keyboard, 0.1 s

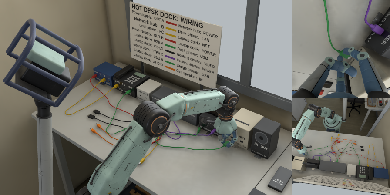R 266 1131 1214, 4 100 4, 73 -5 68, 22, tips 0 28 102, 13 6 147, -14 4 148. Base. Camera 1179, -4 58 81, 100 7 0

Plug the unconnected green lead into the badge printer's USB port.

> d3 w4 q1 x15
